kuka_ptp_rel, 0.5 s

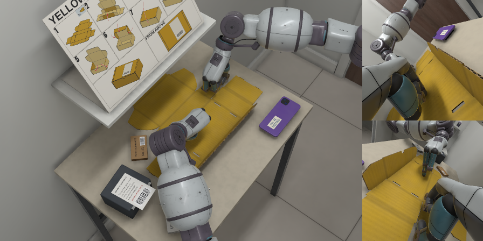R joints 119 28 -84 58 118 -72 -67, 908 -95 9, -1 2 -100, -2 100 2, 3, tips 24 25 133, 30 44 90, 8 54 93. L joints 87 31 -37 86 88 -72 -66, 856 81 21, 32 -26 -91, 7 97 -25, 0, tips 30 -54 100, 25 -61 154, 8 -54 93. Torso joints 283. Base. Camera 323 662 1338, 38 -37 -85, -75 -66 -5

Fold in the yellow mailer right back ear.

R: PTP_REL {A1 -2.42, A2 0.95, A3 3.37, A4 1.52, A5 1.38, A6 2.66, A7 -1.84}
R: GRIP(3.1)
L: PTP_REL {A1 0.05, A2 -0.04, A3 -0.02, A4 -0.06, A5 -0.02, A6 -0.01, A7 0.00}
L: SET_index({index_x 0.6, index_y 1.6, index_z -0.2})
SET_base({forward 0.0, left -0.1, turn_left -0.05})
